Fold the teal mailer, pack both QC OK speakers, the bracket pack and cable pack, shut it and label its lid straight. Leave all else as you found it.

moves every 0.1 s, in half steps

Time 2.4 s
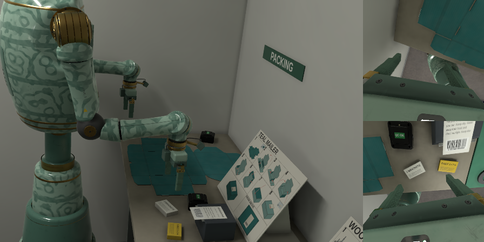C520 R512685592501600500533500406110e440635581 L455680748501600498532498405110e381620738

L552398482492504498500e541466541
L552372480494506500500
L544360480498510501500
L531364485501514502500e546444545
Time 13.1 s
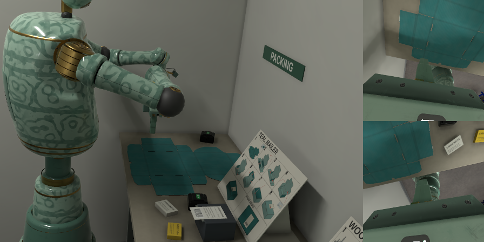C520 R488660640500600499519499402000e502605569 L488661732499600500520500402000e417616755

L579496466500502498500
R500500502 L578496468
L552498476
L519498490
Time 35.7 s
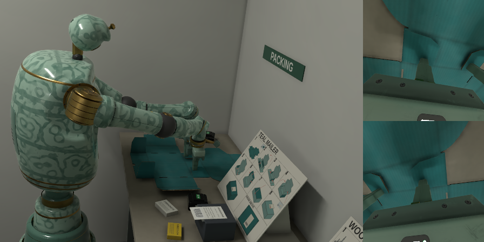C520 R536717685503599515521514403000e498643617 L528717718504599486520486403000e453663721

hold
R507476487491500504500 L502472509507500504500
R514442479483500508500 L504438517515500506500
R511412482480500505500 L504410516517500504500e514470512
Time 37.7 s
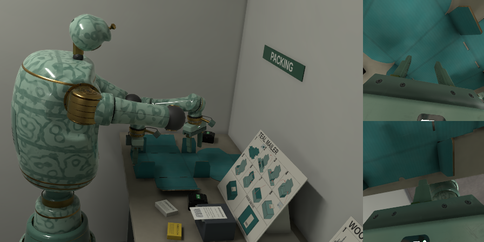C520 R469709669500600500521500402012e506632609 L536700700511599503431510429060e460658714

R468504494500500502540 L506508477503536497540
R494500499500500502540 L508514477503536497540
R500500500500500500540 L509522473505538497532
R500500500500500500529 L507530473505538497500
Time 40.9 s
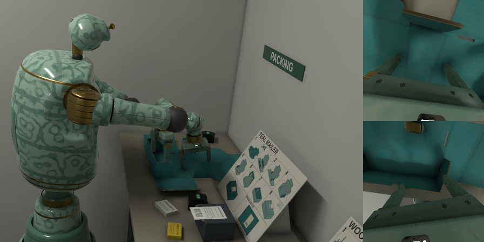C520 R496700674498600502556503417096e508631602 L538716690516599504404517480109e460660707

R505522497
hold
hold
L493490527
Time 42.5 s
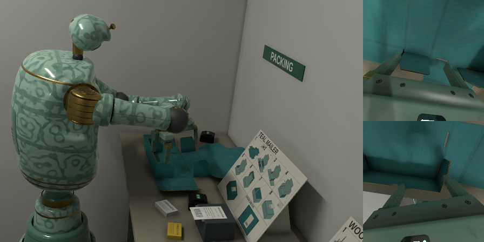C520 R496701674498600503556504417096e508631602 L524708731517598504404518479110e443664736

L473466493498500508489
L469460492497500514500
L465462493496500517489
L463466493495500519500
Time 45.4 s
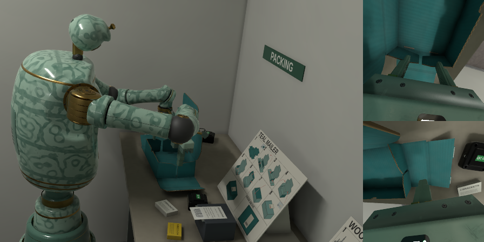C520 R519696645498600507539507408000e512628573 L497701725499600499403499474066e430662748

R542538408503516503500
R531548409504516501500
R524558415504514501500
R519568433508512502500
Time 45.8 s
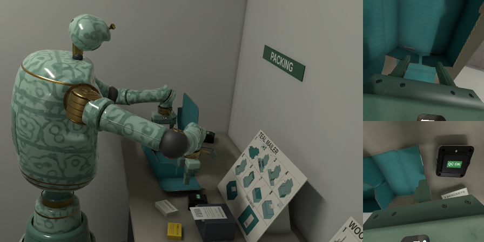C520 R526707626497599511528512405000e508633554 L497701725499600499403499474066e430662748

R508574475514508503500
R496566516517502504500
R492520531519500505500
R493472529519500505500
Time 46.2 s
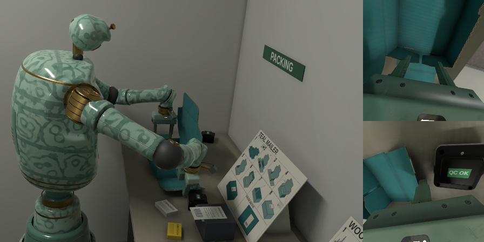C520 R526716628493597524525525406000e504641550 L497701725499600500403499474065e430662748

R491444535521500505500
R488436547525500506500
R489434553525500506500
R487438561523500506500
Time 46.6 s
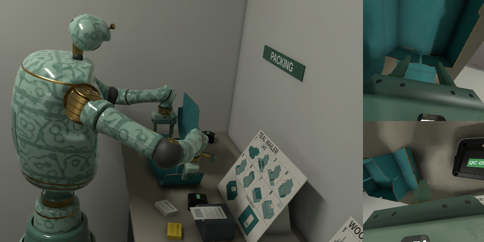C520 R523702637489591541524542412000e504639548 L497701725500600500403499474066e430662748

R484444570519500505500
R481454576516500504530
R481470574
R484486562
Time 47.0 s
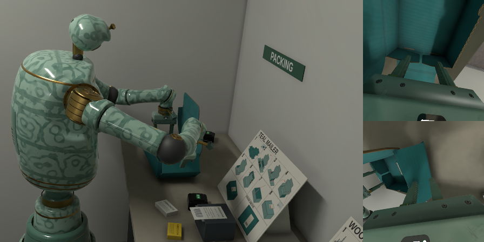C520 R519694653487587548523550416030e507638555 L498701725500600500403500474065e430662748

R493496537501500502500
hold
R500502502
hold
hold
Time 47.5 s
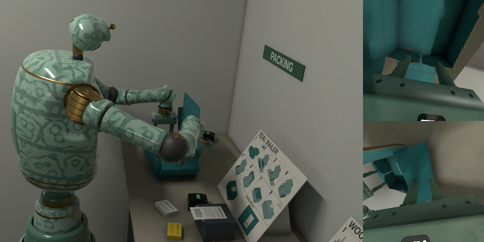C520 R518693656486586549523551417030e508638558 L498701725500600500403500474065e430662748

hold
R504508526491498496526
R508514550485498494540
R503524552488498497540
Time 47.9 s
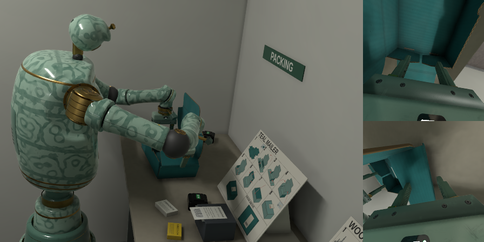C520 R519695662488589543525545414075e510638566 L498701725500600499403500474065e430662748

R495534542496500499488
R490538541
R489532545496500499492
R491544537484500496500
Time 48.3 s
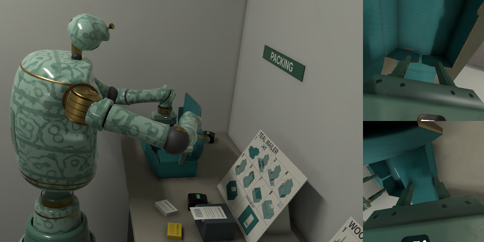C520 R517698670488591540525542413051e510639576 L497701725500600500403500474065e430662748

R495554521471500491500
R499562506469502484500
R502568499471502476500
R506502501501500502500 L506504501
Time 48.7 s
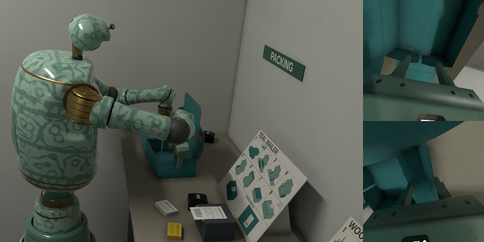C520 R516705672499598521527520406053e510636589 L497701725500600499403500474064e430662748

hold
R502474500509498504497
hold
R500498502502500500500
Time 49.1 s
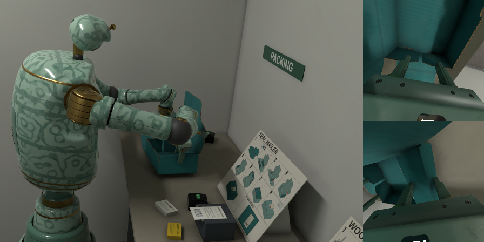C520 R517699673494596527526528408051e511635586 L498701725500600500403500474065e430661748

hold
hold
R502512499500500500500
R502522499498498500500
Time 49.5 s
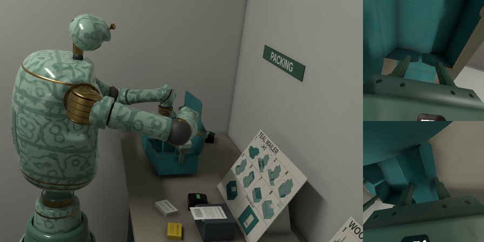C520 R517700672493596528526529408051e511636585 L498701725500600499403500474065e430661748

R502526499497498497500
R502524500494500492500
R500522502488502489500
R498518501487502486500 L500508502
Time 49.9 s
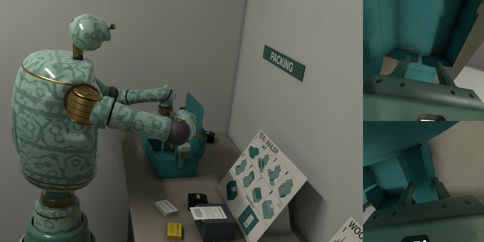C520 R517705672500598522528521406050e510637588 L498701725500600499403500474065e430661748

R498512501492502492500
R498506501497500497500
hold
hold
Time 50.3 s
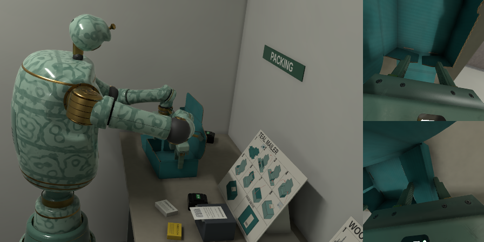C520 R517706672503598519528518406050e510636590 L498701725500600499403500474065e430661748

R508512502492500490497
R514520503485500478500
R516524508480502472500
R515528506479502470500
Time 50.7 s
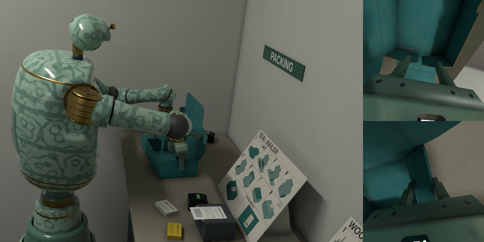C520 R520709673518598508529502404048e509635597 L498701725500600499403500474065e430661748

R515530500482500466500 L502508500
R516530494486498465500
R518526494490496465500
R520518495494496466460
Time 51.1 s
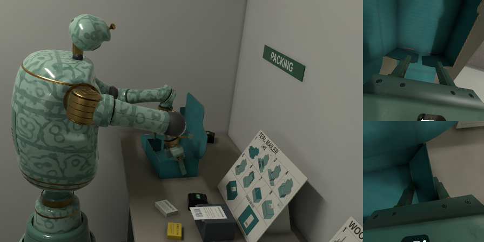C520 R523715672543590500529486405048e506637605 L498701725500600499403500474065e430661748

R517508490498498475490
R512504486503500488460
R506504491505500497479
R504502491508502500500
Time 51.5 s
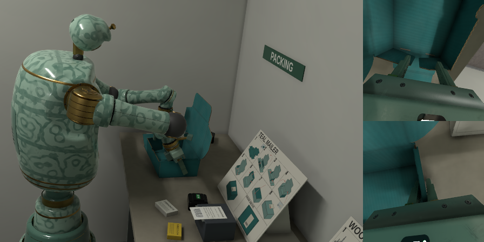C520 R525714671548587505529489405014e507636603 L498702726499600499403499474065e430662748

R504504493512500501500
R503504495510500501500
R503504497506502500500
R500502500506500500500
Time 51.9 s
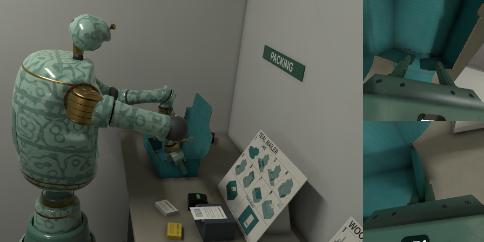C520 R526714670546588514529500404008e509637596 L498702725500600499403500474065e430662748

hold
hold
hold
L500482498
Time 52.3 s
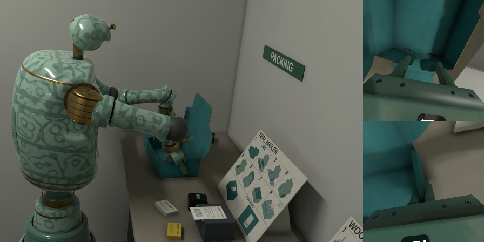C520 R526714670546588514529500404008e509638596 L498702725500600499403500474065e430662748

L502466499500500500527
L518470511
L530484520502498500500
L521494514
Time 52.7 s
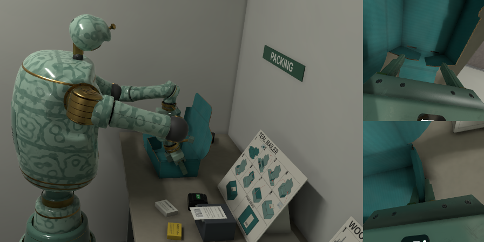C520 R526714670546588514529500404008e509638596 L502696728500600500404500473092e434658749

L507498504500500500500
hold
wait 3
L500500500
L502500499
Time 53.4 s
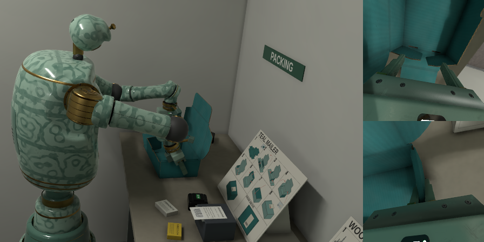C520 R526714670546588514529500404008e509638596 L502696728500600500404500474092e434658748

hold
hold
hold
L493506504500504500500
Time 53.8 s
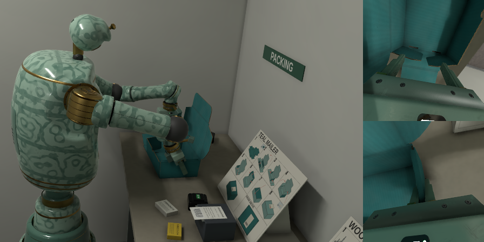C520 R526714670546588514529500404008e509638596 L503696728500600500403500474092e435658748

L490514508500506500500
L492518506500504500500
L498516500
L500516494
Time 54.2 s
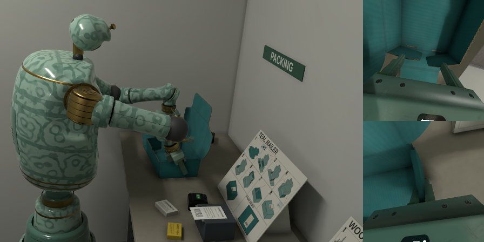C520 R526714670546588513529499404008e509637596 L501700729500600500403500476092e433660748

R500502500 L501516494500498500500
R500500498500500500500 L501516494500496502503e501514488
R501498494494500499510 L501518494500494502503
R501498494494500499503
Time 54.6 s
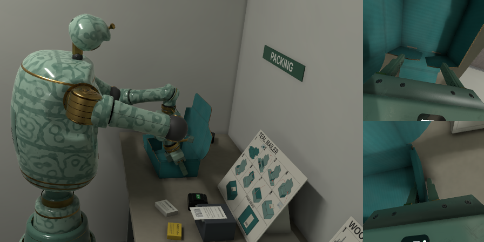C520 R526714670547588511529497404019e508637597 L502700728501600500404501473094e433661747

hold
hold
L498518500500500502495
hold
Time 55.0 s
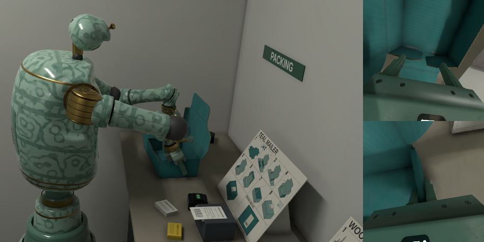C520 R525714670547588511529497404012e508637597 L502700728501600500404501473088e433661747

L498516500500500502497
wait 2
R502500499
R502502499
R502510499e499498504
R502516499
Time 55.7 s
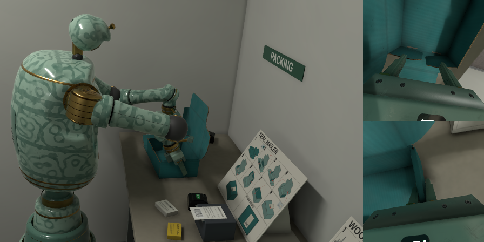C520 R525714670547588511529497404012e508637597 L502701728501600500404501473085e433661746

R503522497
R503526497
R505530497
R505534497499500498500
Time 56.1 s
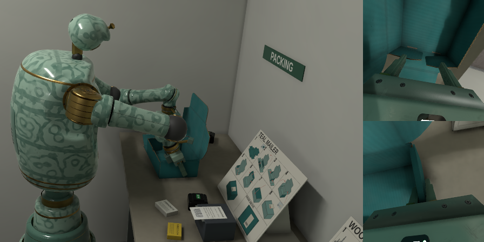C520 R525716670546588511529497404011e508638598 L502701728501600500404501473085e433661746

hold
hold
R506524501505500495500 L501510494
R505518505509500496497 L503508488
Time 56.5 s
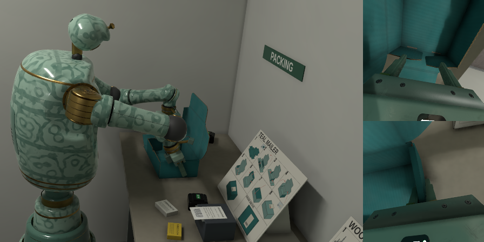C520 R525716670544589512529498404011e508638597 L502701727501600500404501473084e433661746

R505516505 L506506477
L506502475500498502460
R505516505504498493497 L504482493500494502460
L498460514498488500460
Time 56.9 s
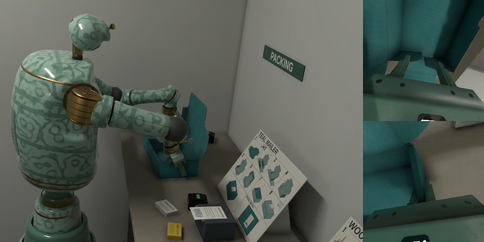C520 R525716670543589513529500404009e508638597 L503699724500600500404500472052e435660746

L495464528498476500460
L494484532500468502460
L494498533500464502486
L491500537500464500500
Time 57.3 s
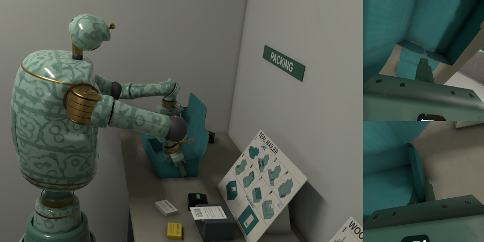C520 R525716670543589513530500405009e508638597 L501694730500600500413500451000e433655751

L490500539500464500500
L492500541500464500500e482496512
R505516503504502493500 L492502541500464500500
L490504539500464500500
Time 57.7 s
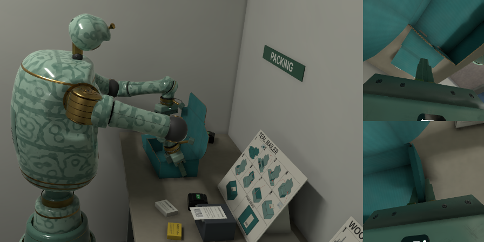C520 R525716670543589513530500405009e508638597 L499694738500600500429500430000e429654754

L490506539500464502500
L490506539500464502500
L492508539500464500500
L490512541500464500500
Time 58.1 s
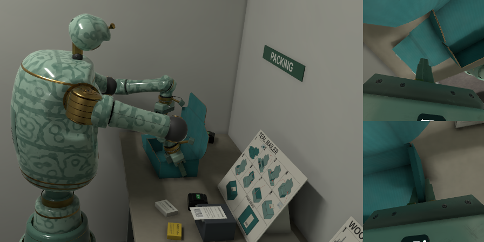C520 R525716670543589513530500405009e508638597 L496695747500600499451499413000e425652756

L490514541500464500500
L490516541500464500500
L490520539500464500500
L490522541500464500500
